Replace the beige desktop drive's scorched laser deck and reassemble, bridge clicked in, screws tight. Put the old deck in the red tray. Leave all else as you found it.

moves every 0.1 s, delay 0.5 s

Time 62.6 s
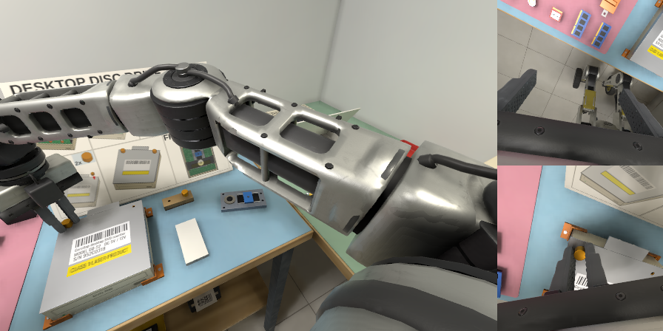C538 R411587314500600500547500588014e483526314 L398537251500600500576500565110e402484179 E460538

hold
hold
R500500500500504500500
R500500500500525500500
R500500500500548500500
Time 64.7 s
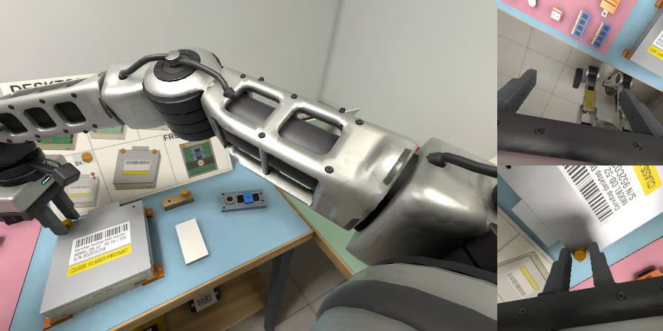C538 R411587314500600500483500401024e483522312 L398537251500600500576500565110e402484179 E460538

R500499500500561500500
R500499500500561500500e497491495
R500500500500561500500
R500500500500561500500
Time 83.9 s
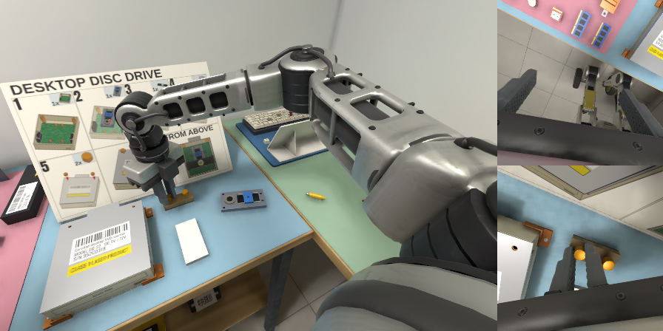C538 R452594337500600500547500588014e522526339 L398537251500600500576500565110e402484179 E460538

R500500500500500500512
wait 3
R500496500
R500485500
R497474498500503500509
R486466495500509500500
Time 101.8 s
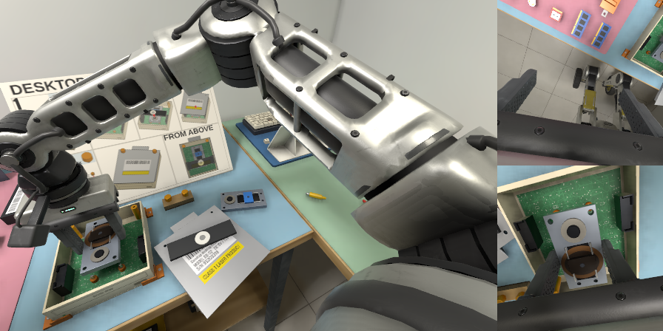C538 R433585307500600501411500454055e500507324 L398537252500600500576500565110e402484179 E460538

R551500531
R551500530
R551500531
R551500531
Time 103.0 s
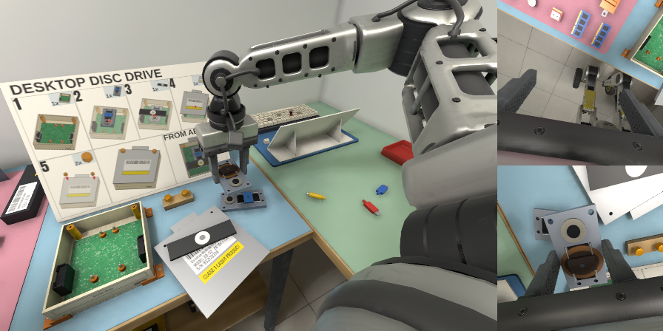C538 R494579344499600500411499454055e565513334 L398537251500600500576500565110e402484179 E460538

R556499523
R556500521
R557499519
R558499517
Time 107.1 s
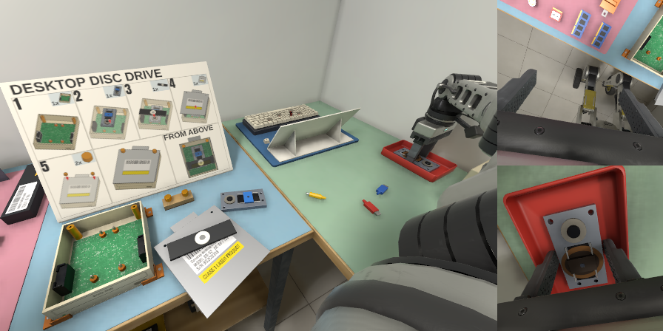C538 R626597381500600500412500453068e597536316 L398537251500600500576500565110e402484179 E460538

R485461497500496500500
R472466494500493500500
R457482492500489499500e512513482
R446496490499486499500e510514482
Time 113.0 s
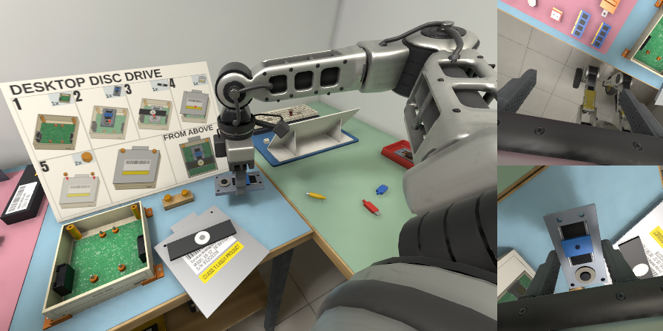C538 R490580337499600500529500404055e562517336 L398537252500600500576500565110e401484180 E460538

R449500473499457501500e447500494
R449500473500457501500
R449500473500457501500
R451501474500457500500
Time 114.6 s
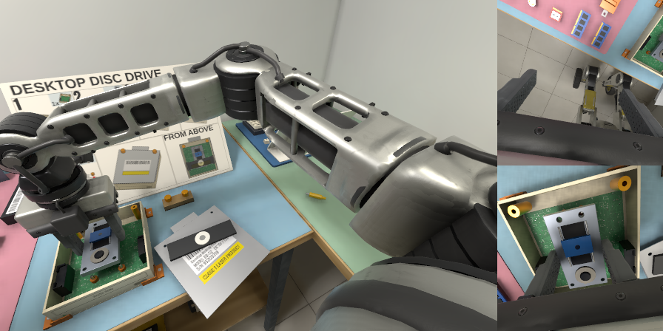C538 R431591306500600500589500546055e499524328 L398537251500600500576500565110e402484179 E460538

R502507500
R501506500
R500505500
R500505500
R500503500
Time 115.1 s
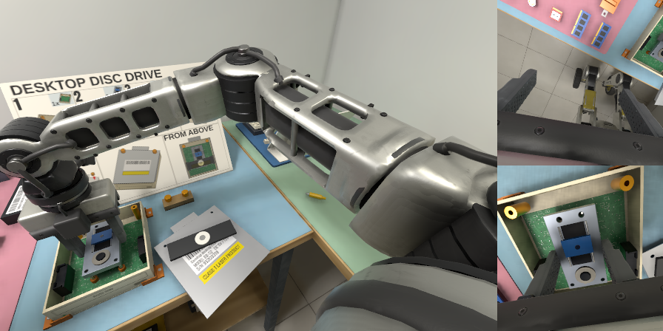C538 R432592306500600500589500546055e499524328 L398537251500600500576500565110e402484179 E460538

hold
hold
R500501500501500500515
hold
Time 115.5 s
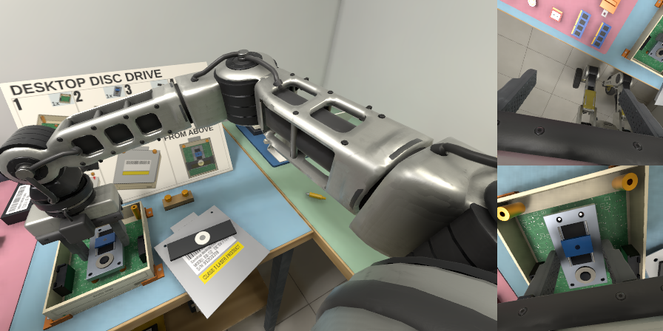C538 R432595306500600500589500546055e499526328 L398537251500600500576500565110e402484179 E460538

R500501500500500500500
hold
R500493500e502493500
R500480500
R505470501500505500500
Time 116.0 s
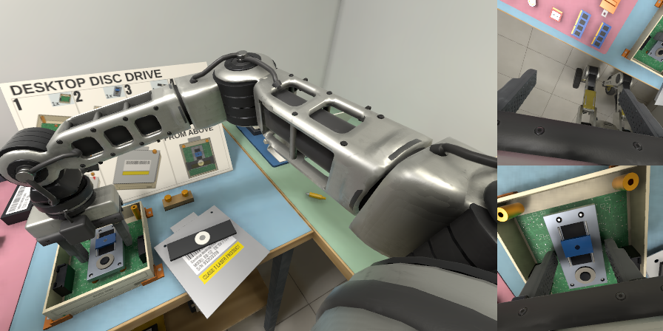C538 R432595306500600501589499546070e499526328 L398537251500600500576500565110e402484179 E460538

R515467502500515500497
R528475503500528500500
R539488505500540500496
R546497506500547500491e541487515
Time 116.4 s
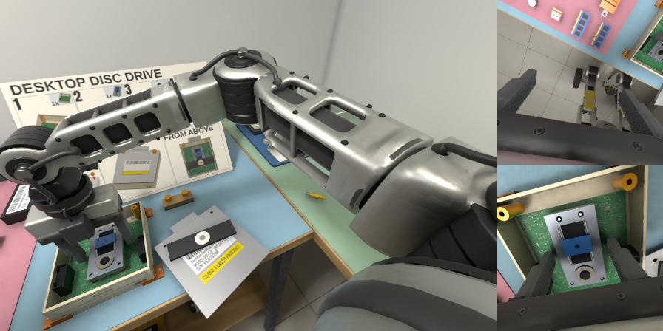C538 R432591306500600500589500546070e499523328 L398537251500600500576500565110e402484179 E460538

R549500506500549500500e543488513
R549500506499549499496e543490510
R548500507499549499500
R545501506500548500496
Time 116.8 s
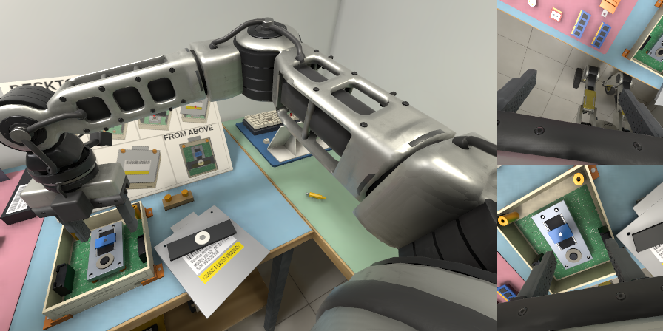C538 R443581307500600501600500509063e509516332 L398537252500600500576500565110e402484179 E460538

R541504505500544500500
R531509504500532499500
R516514502500516499500
R505513500
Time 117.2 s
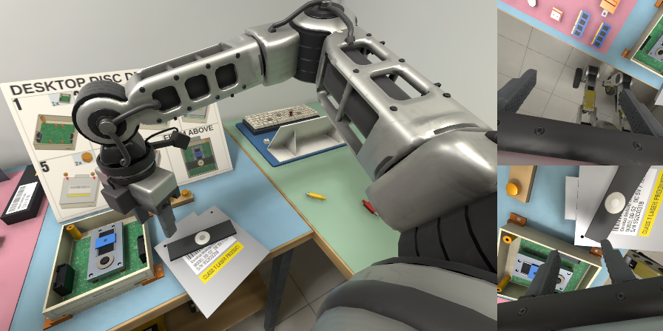C538 R463581310500600500581500441054e529511337 L398537251500600500576500565110e402484179 E460538

R501507500
hold
hold
hold
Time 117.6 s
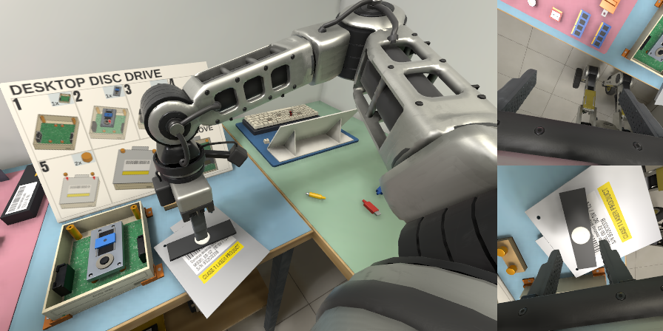C538 R476584311500600501546501411050e541513339 L398537251500600500576500565110e401484179 E460538

R500510500
R500520500e496506502
R500521500499500500500e496508502
R500516500e496506501
R499509500
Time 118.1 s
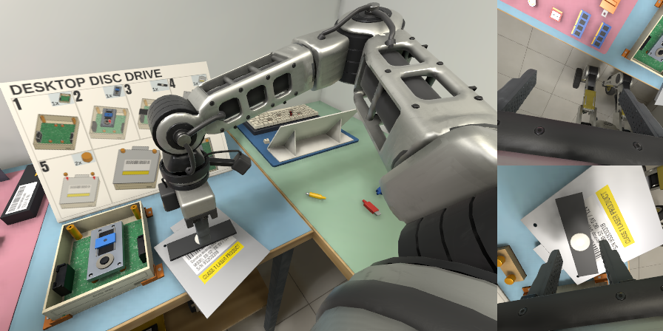C538 R477586311500600501546500411050e541513339 L398537251500600500576500565110e402484179 E460538

R500504500
hold
R500500500500500500460
R500499500500500500460
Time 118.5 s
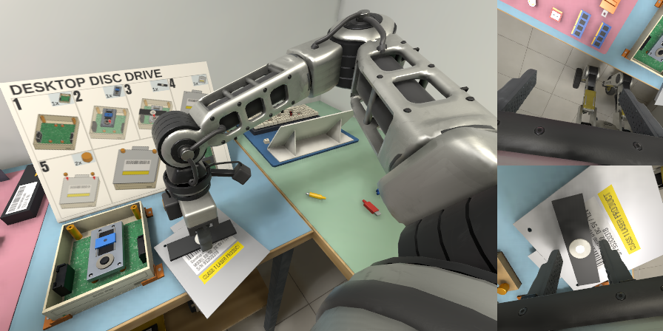C538 R477593311500600500546500411050e539516340 L398537252500600500576500565110e402484179 E460538

R500499500500500500460
R500500500
hold
hold
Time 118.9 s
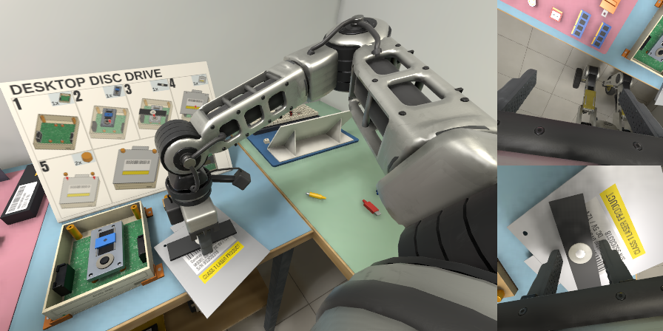C538 R476595311500600500546500411050e539517340 L398537251500600500576500565110e402484179 E460538

R500500500500500500490
R500500500500500500490
R500500500500500500490
hold
hold
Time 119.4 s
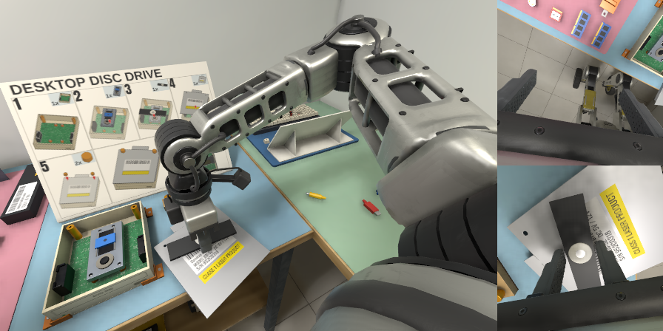C538 R476595311500600500546500411035e539517340 L398537252500600500576500565110e402484179 E460538

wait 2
R500486500
R497472499
R484467495
R468471490
R454482486
R447493483e446494488
R443500482e444498484
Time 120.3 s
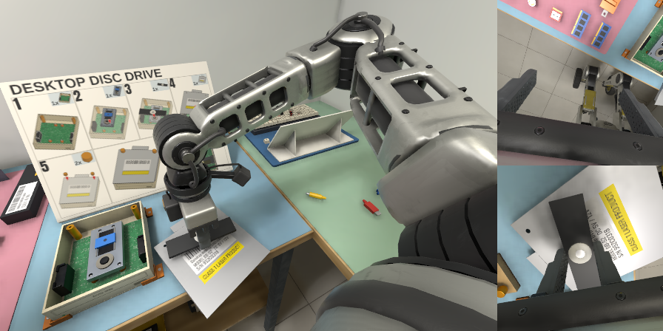C538 R476589311500600500546500411035e540514339 L398537251500600500576500565110e402484179 E460538

R443501483
R451504484
R461507488
R477513494
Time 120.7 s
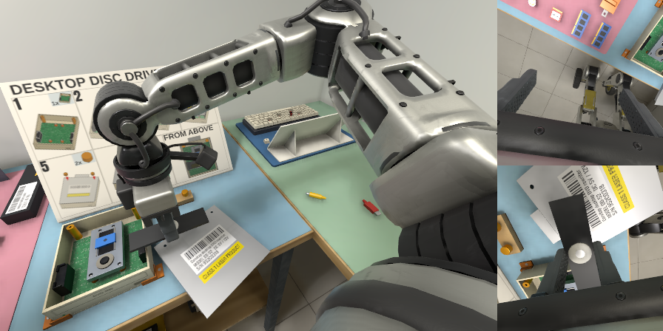C538 R459581306501600500546499411035e522510335 L398537251500600500576500565110e402484179 E460538

R491517498
R499512500
R500504500
hold
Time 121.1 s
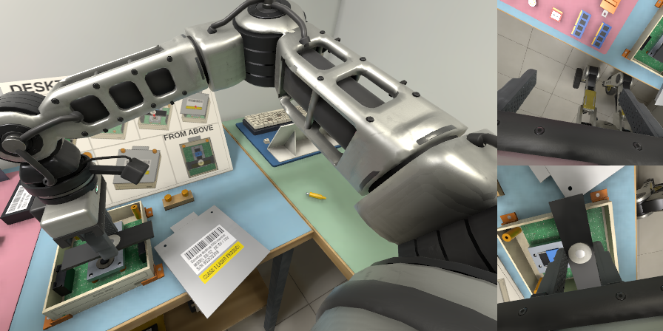C538 R438582299501600500546499411035e502512327 L398537252500600500576500565110e402484179 E460538

hold
R500504501
R500507500
R499508500
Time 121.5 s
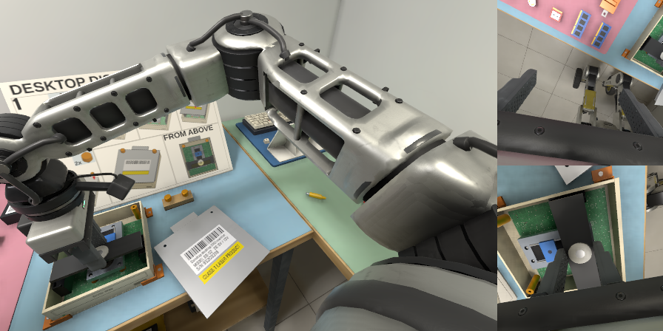C538 R436587298500600500546500411035e500515327 L398537252500600500576500565110e402484179 E460538

R499507500
R500507500
R500507500
R501509500
R501511500
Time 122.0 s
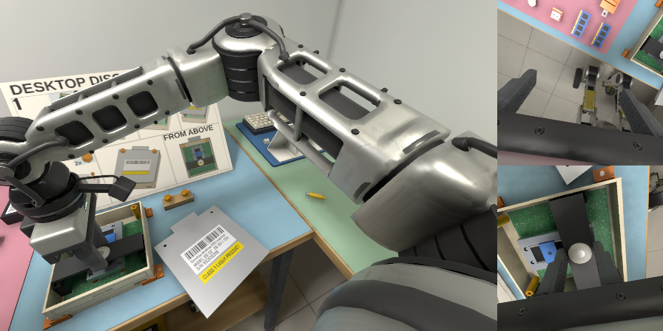C538 R435589299500600500546500411035e499516327 L398537251500600500576500565110e402484179 E460538

hold
hold
R500507500
R500504500
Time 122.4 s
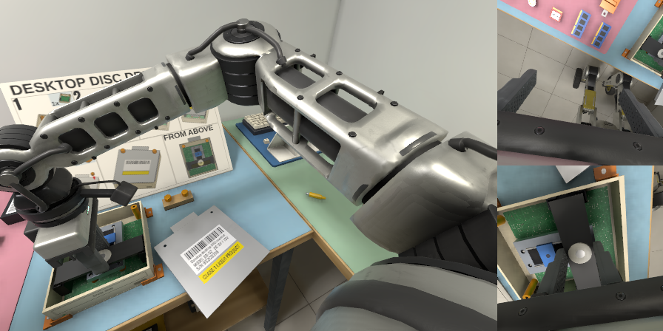C538 R435590299500600500546500411035e499517327 L398537252500600500576500565110e401484180 E460538

R500502500
R500499500
hold
hold
R500499500500500500513
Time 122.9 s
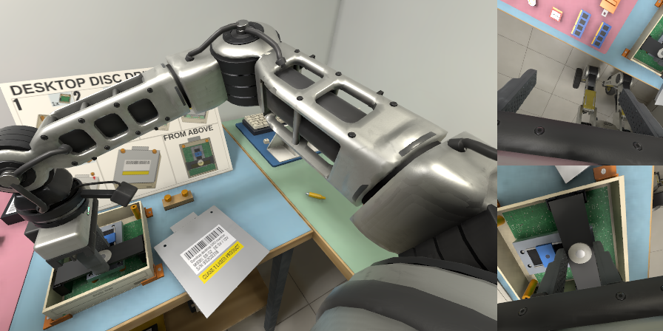C538 R435590299500600500546500411035e499517327 L398537251500600500576500565110e401484180 E460538

hold
hold
hold
R501493501
R501481501
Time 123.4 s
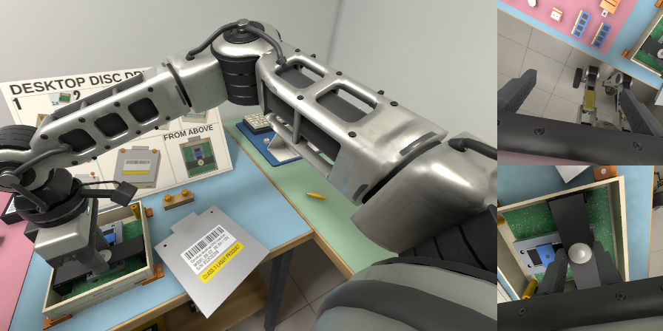C538 R435590299500600500546500411048e499517327 L398537251500600500576500565110e402484179 E460538

R505476504500491500505
R513481511500475500500
R520489517500462500506
R523496520500455500500e526500514
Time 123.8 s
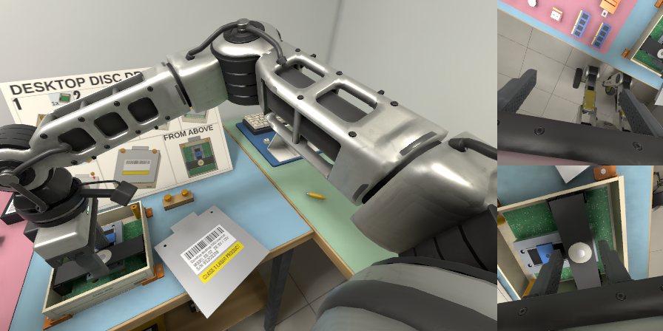C538 R435589299500600500546500411048e499516327 L398537251500600500576500565110e402484179 E460538

R525500521500452500505
R525500521500451500500
R525501521500451500506
R525500521500451500500
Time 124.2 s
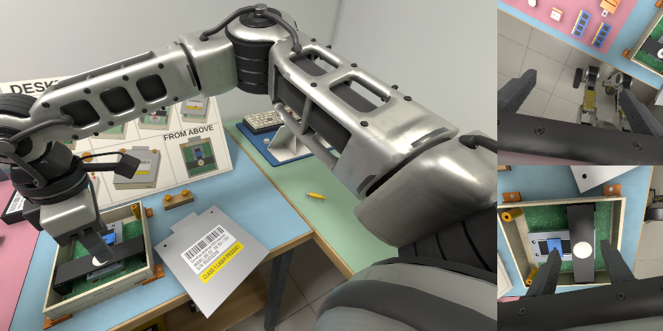C538 R440581303500600500571500430059e506514330 L398537251500600500576500565110e402484179 E460538

R525500521500451500505
R525501521501452500500e529504507
R522504518501457499503e524503505
R517508514500466499500e519506504
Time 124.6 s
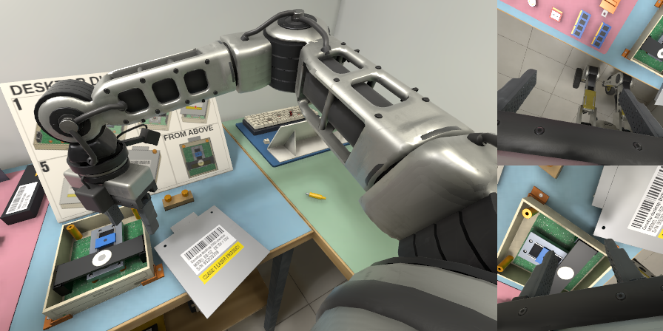C538 R451581312499600500600500494070e518516336 L398537251500600500576500565110e402484179 E460538

R511514510500478499500e512509503
R506518505500490500500e506508502
R502515501
hold
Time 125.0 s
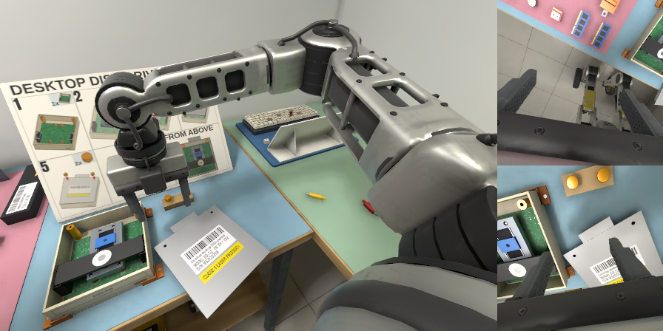C538 R461582320500600500581500558078e530518339 L398537251500600500576500565110e401484179 E460538

hold
R499500500
hold
R500506500
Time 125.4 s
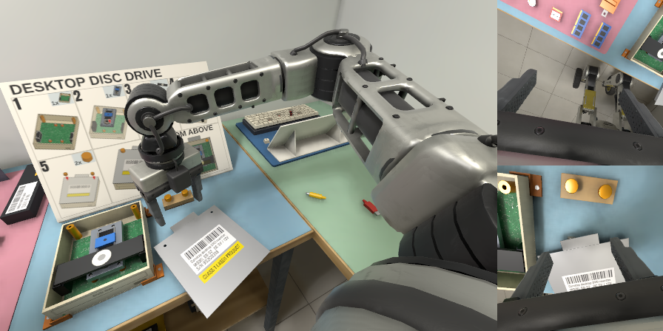C538 R464588323500600500568500573078e533522340 L398537252500600500576500565110e402484179 E460538

R500516500
R499522500
R499520500
R500513500
R501506500
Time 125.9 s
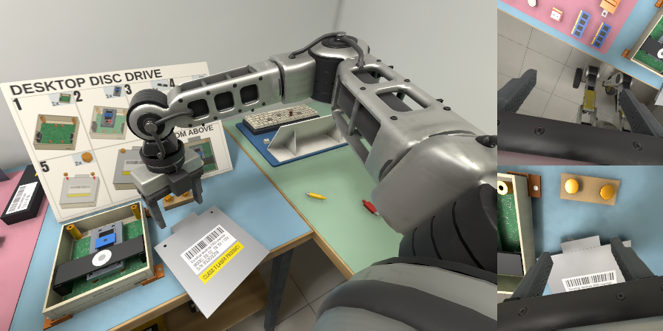C538 R464589323500600500568500573078e533522340 L398537252500600500576500565110e402484179 E460538

hold
hold
R500500500500500500460
R500500500500500500460
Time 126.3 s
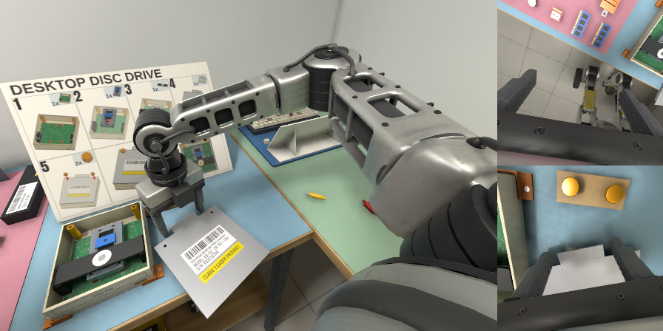C538 R464597323500600500568500573078e532526341 L398537251500600500576500565110e402484179 E460538

R500500500500500500460
R500500500500500500490
R500500500500500500490
R500500500500500500490
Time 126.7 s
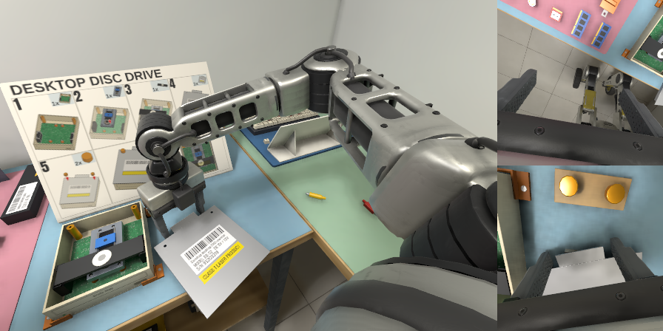C538 R464597323500600500568500573066e532526341 L398537251500600500576500565110e402484179 E460538

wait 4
R500489500
R499476500
R495463500500501500500
R488459501500502499500
R471470502500506499500
R456487503500510500500
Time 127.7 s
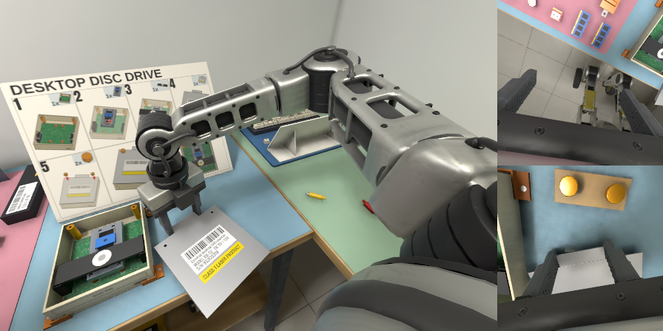C538 R464596323500600500568500573059e532526340 L398537251500600500576500565110e402484179 E460538

R449498504500512500500e452498487
R448500504500512500500e451499483
R448499504500512500500
R449500504500511501500
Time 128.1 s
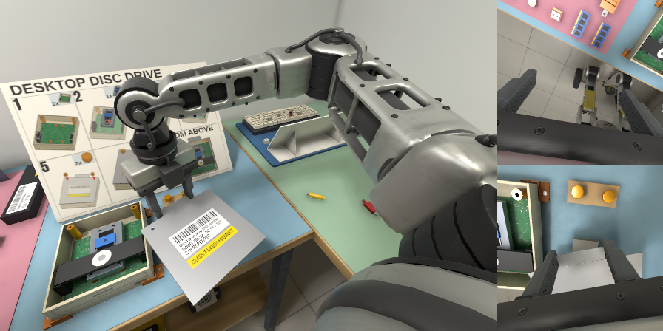C538 R458581324500600500571500570059e528520339 L398537252500600500576500565110e401484179 E460538

R456503504500510501500
R466507503500508501500
R481511502
R493514502501501500500
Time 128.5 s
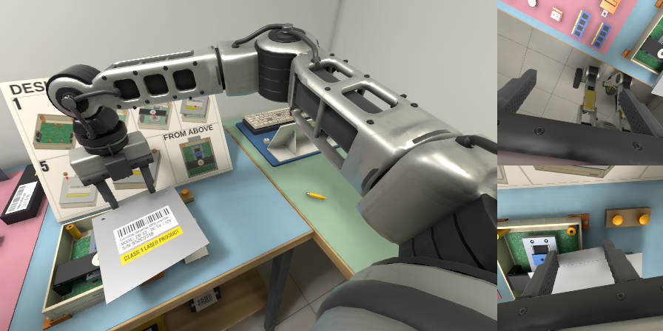C538 R436580325501600500583499556059e507519332 L398537251500600500576500565110e402484179 E460538

R499510502
hold
R500500499499500500500
hold
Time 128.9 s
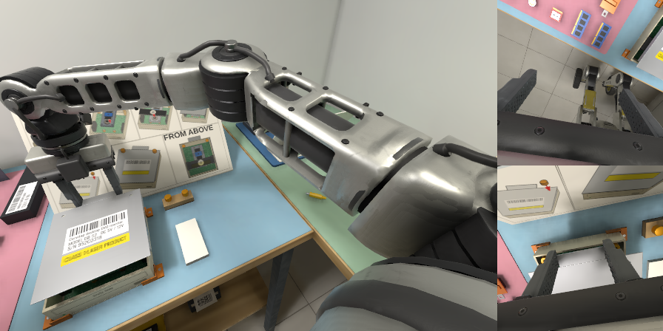C538 R421583326500600500588500547059e494523324 L398537252500600500576500565110e402484179 E460538

R500501500
R500506500
R501511499
R501511499
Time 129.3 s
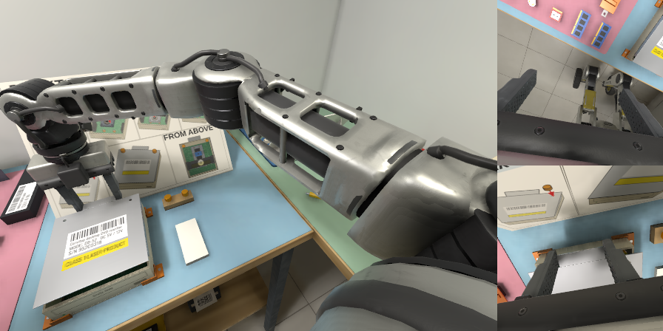C538 R421585326500600501588500547059e493525324 L398537252500600500576500565110e402484179 E460538

R500509500
hold
hold
R500502500500500500513
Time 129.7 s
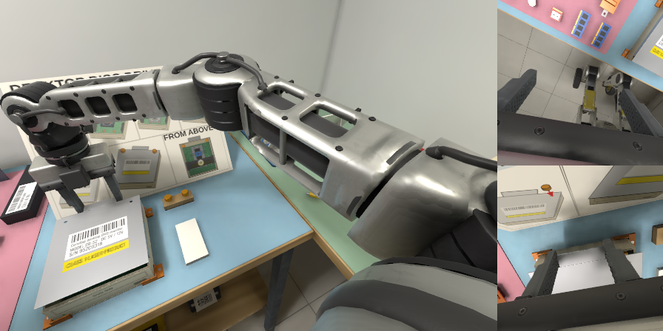C538 R421588326500600500588500547059e493526324 L398537251500600500576500565110e402484179 E460538

hold
R501499500
R501488500
R502477501500499500489
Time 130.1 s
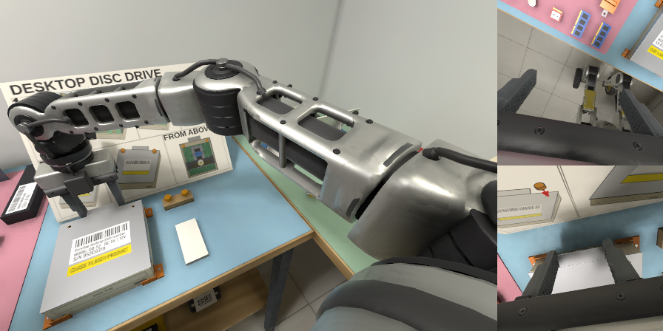C538 R421590326500600500588500547059e493527324 L398537252500600500576500565110e402484179 E460538

R515474506500495500500
R530477511500491500476
R542487515499487500500
R547496516499485499485
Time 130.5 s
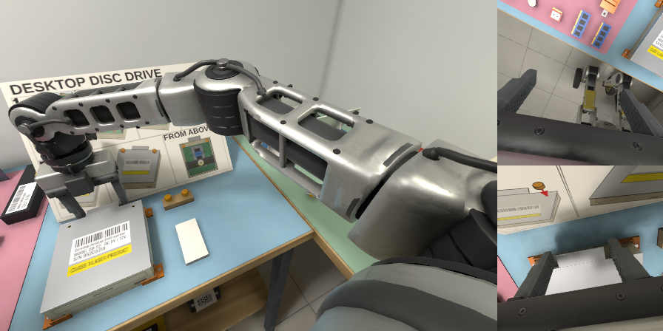C538 R421589326500600500588500547072e493526324 L398537251500600500576500565110e402484179 E460538

R547500516500485499500
R543502515500486500497
R532509511500489500500
R520516507500494499500e517503505
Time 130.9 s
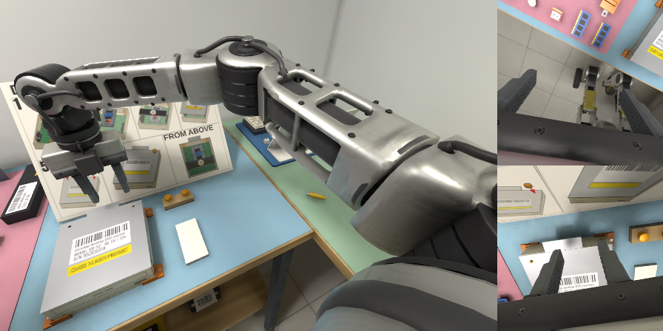C538 R432580330500600500582500557046e504521331 L398537251500600500576500565110e402484179 E460538

R509519503
R503516501
R500510500
hold
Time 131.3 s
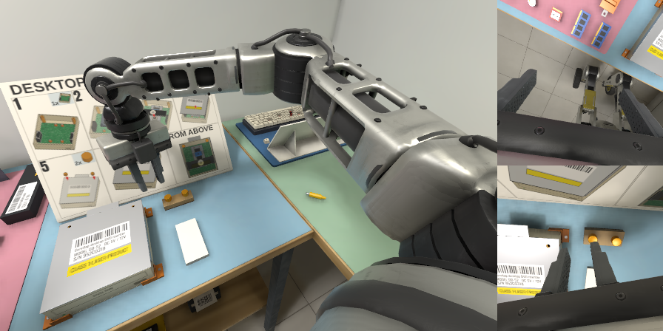C538 R450581336499600500569500572028e522521338 L398537251500600500576500565110e401484179 E460538

hold
hold
R500508500
R499515500499499501500
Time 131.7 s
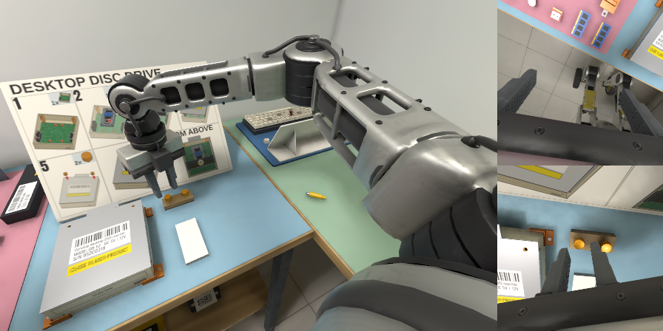C538 R452587337500600500568500573028e523523339 L398537251500600500576500565110e402484179 E460538

R499516500
R500512501500500500500
R500507500
hold
hold
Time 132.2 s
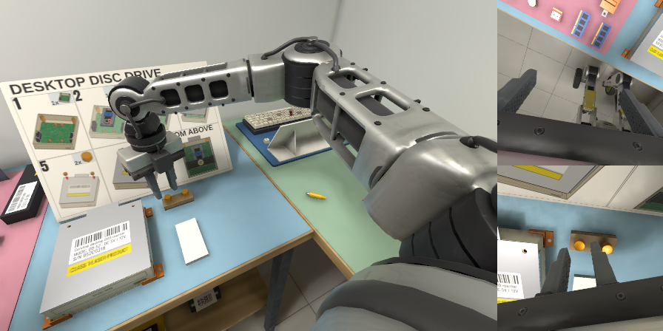C538 R452590337500600500568500573028e523525339 L398537252500600500576500565110e402484179 E460538

R500500500500500500480
hold
hold
hold
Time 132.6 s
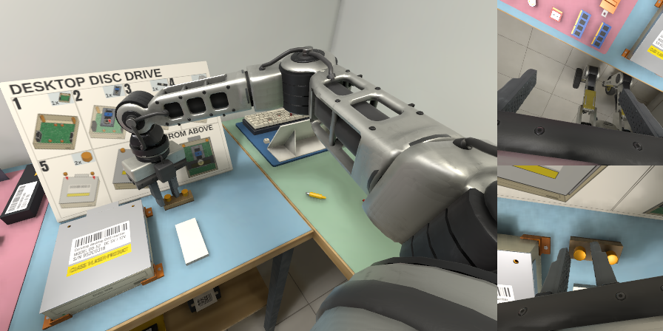C538 R452594337500600499567500574028e523526339 L398537251500600500576500565110e402484179 E460538

hold
hold
R500488500
R499475500
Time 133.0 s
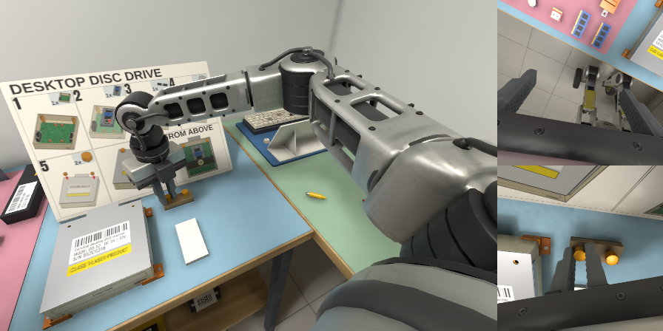C538 R452594337500600499567500574014e523526339 L398537251500600500576500565110e402484179 E460538

R493464497500498500500
R485462492500495500500
R472474483500490500500
R460489476500485500500
R453499473500483500500
R452500473500483500500
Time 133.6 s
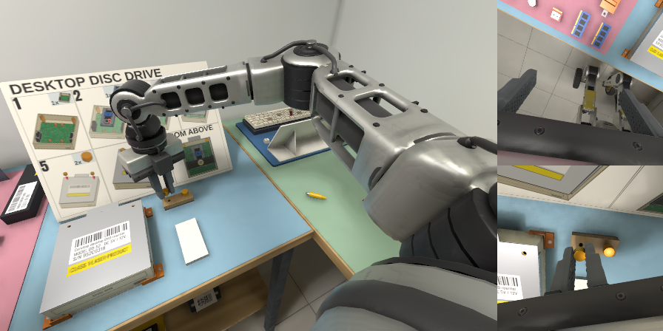C538 R450585337500600499567501574014e522523338 L398537251500600500576500565110e402484179 E460538

R453500473501484501500
R454500473501484501500
R460503477500485501500
R468506482500488501500
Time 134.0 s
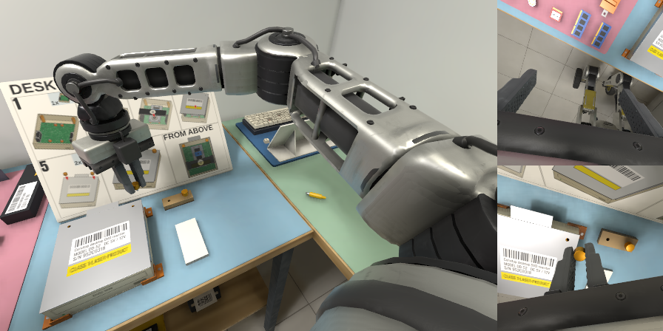C538 R435578328500600499551501586014e507521332 L398537251500600500576500565110e402484179 E460538

R480510490500493501500
R491513495
R498510499
hold
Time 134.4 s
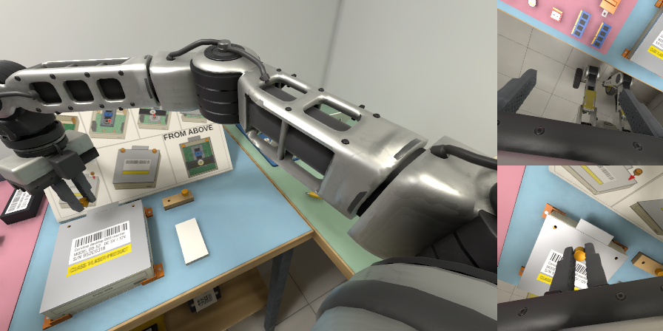C538 R417578317501600499530501595014e488523319 L398537252500600500576500565110e402484180 E460538

hold
hold
R500505501501500500500
R501510501
